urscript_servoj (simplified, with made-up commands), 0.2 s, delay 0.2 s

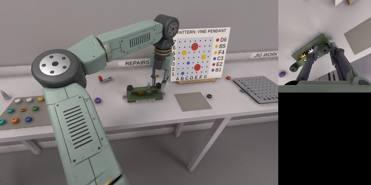R joints -39 113 83 91 67 96 -28, 736 -95 71, 0 0 -100, -46 -89 0, 35. Torso joints 557. Camera 240 -1 445, 76 0 -66, -1 -100 0
servoj([-0.6759, 1.9676, 1.4561, 1.5944, 1.1680, 1.6684, -0.4846])
rq_move(181)
set_torso([0.557])

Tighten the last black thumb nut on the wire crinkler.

servoj([-0.6782, 1.9723, 1.4606, 1.5963, 1.1627, 1.6609, -1.3401])
